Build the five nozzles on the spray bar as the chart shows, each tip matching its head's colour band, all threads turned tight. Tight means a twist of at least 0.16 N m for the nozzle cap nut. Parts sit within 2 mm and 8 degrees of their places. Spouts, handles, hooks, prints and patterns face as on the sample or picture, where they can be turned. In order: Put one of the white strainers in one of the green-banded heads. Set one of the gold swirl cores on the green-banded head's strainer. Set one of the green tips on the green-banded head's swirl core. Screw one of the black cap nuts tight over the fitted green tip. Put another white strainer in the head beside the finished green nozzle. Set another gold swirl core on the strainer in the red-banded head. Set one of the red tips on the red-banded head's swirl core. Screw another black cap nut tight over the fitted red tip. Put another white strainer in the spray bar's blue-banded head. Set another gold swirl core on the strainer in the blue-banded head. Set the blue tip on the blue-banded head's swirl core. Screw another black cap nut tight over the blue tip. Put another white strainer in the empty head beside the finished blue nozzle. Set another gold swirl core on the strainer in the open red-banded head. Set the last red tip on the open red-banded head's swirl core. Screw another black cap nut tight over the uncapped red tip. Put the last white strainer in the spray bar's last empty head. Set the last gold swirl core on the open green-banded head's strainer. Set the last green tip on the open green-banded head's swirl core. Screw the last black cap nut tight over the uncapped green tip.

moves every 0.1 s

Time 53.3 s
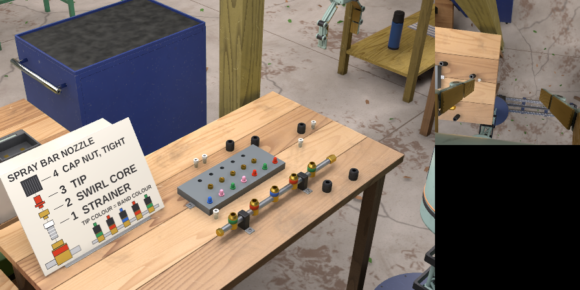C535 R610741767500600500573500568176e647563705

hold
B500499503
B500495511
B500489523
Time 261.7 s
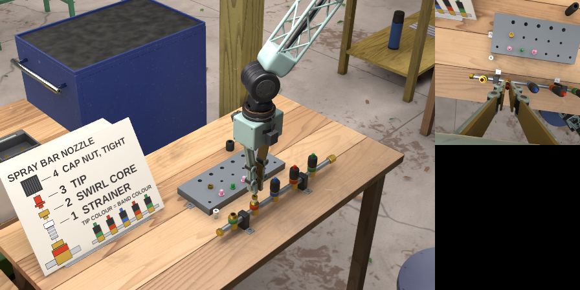C535 R528778601500600500572500570011e602604622

R500507499
R500506500
R500506500
R500506500
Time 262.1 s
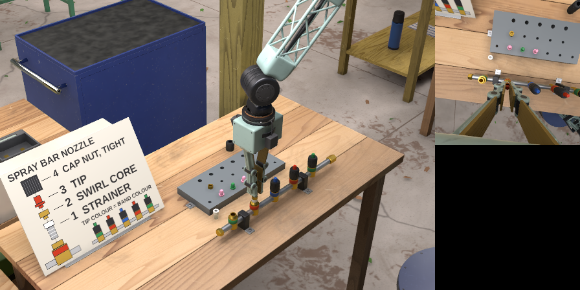C535 R528781601500600500572500570011e601606621

hold
hold
R500501500500500500515
hold
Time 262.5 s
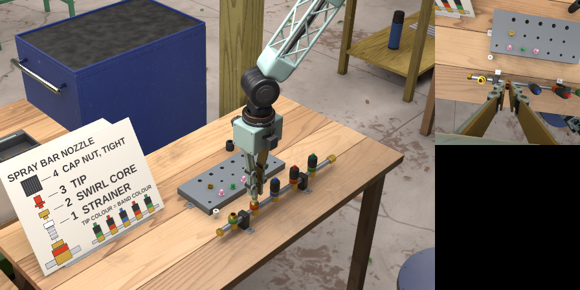C535 R528782601500600500572500570011e601606621

hold
hold
hold
hold
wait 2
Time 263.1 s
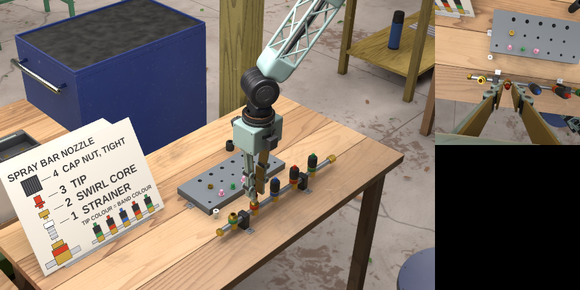C535 R528782601500600500572500570026e601607621

R500491500
R500482502500499500500
R501479514500493500500
R502484527500486500516
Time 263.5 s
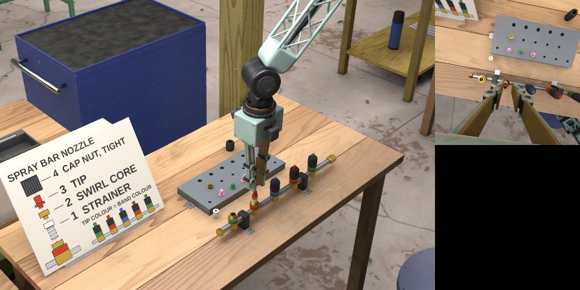C535 R528775605500600500566500575026e603603623

R502491540500480500500
R503497547500475499500
R504503551500473499500
R503504551500473500500
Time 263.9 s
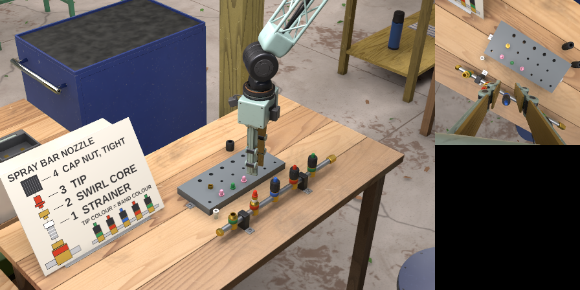C535 R529774625500600499535501594042e604599636

R504504550501473500500
R504506550501473500500
R504508550501473499500
R504509551501472500500
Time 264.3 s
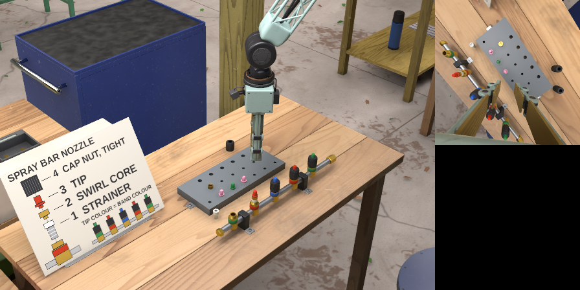C535 R531777646500600499495501600042e602598649

R503509550501472500500
R504509549502473500500
R504510549502473500500
R504512549501473500500
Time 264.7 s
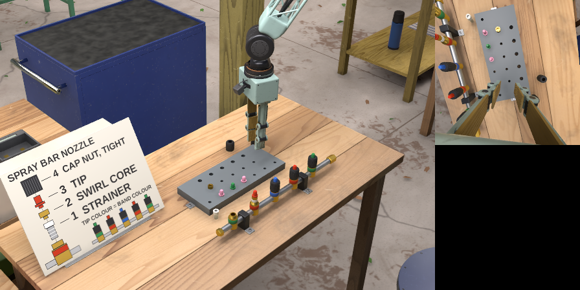C535 R532781668500600499455501589042e600600663

R504512549501473500500
R503513548501473500500
R503515548502473501500
R503516547502473501500
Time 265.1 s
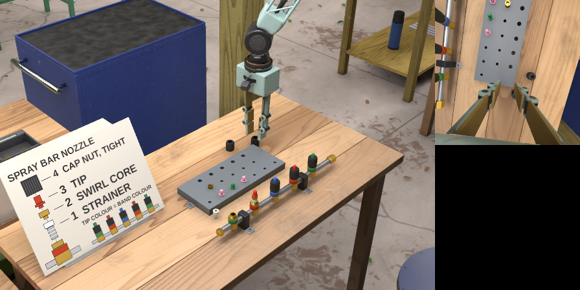C535 R533787689500600499423501564042e599605677

R503516539501475501500
R502515530501478500500
R502514519502483500500
R501511509502489500500
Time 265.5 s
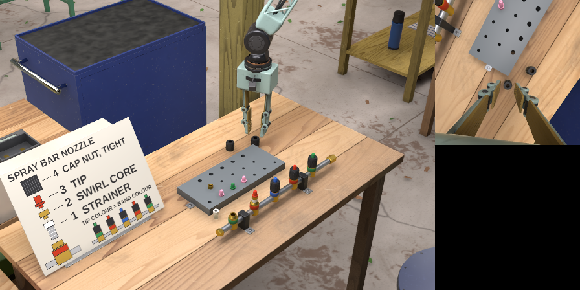C535 R534794700501600499408501538042e597610687

R501506503501495501500
R500502501501498501500
hold
hold
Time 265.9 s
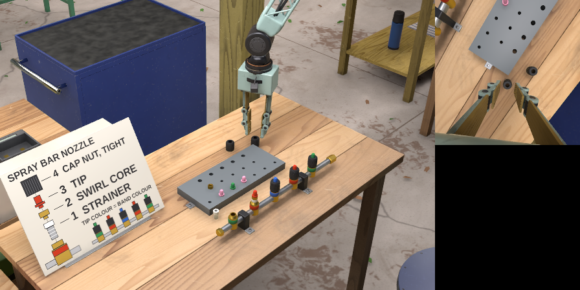C535 R534795700500600500406500535042e596611687

R500506500
R500511500
R500514500
R500512500
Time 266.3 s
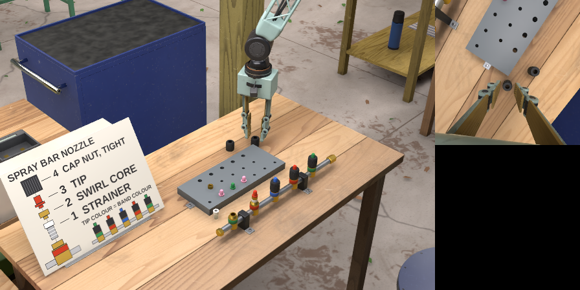C535 R534799700500600500406500535042e594614687

R500510499
R500509500
R500506500
R500503500
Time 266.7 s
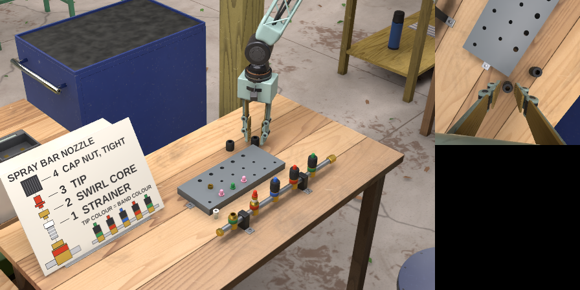C535 R534802700500600500406500535042e593616688

hold
R500500500
R500500500500500500478
hold
hold
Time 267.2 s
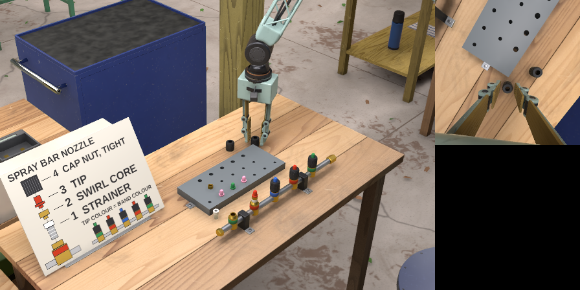C535 R534803700500600500406500535039e593617688

hold
hold
hold
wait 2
R500493500
